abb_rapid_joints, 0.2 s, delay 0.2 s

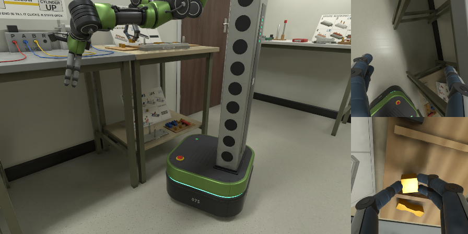R joints -17 18 88 -13 -69 -160, 619 -81 907, -2 0 -100, -100 4 2, 24, tips 0 -20 145, 12 21 146, -12 21 147. L joints 68 7 80 61 -91 65, 387 587 823, 44 6 -90, 72 -62 31, 126, tips 0 75 145, 12 -74 147, -12 -74 147. Torso joints 679. Base. Camera -309 1108 974, 42 -82 -39, -89 -46 1
T_ROB_R: MoveAbsJ [-16.7,18.0,87.9,-12.7,-69.0,-160.2], vmax, fine, tool0;
T_ROB_R: g_MoveTo 24.1;
T_ROB_R: Set_thumb [0.0,-20.3,144.5];
T_ROB_R: Set_index [11.5,21.1,146.2];
T_ROB_R: Set_middle [-11.5,20.8,146.5];
T_ROB_L: MoveAbsJ [68.5,7.4,80.3,60.8,-91.1,65.5], vmax, fine, tool0;
T_ROB_L: g_MoveTo 126.1;
T_ROB_L: Set_thumb [0.0,75.2,145.4];
T_ROB_L: Set_index [11.5,-74.1,146.5];
T_ROB_L: Set_middle [-11.5,-74.1,146.5];
Set_torso [678.6];
Set_base [0.0,0.0,0.0];

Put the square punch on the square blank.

T_ROB_R: MoveAbsJ [-16.9,16.6,92.5,-12.9,-70.6,-160.2], vmax, fine, tool0;
T_ROB_R: g_MoveTo 9.6;
T_ROB_R: Set_thumb [0.0,-0.9,136.5];
T_ROB_R: Set_index [11.5,4.2,140.2];
T_ROB_R: Set_middle [-11.5,4.1,140.8];
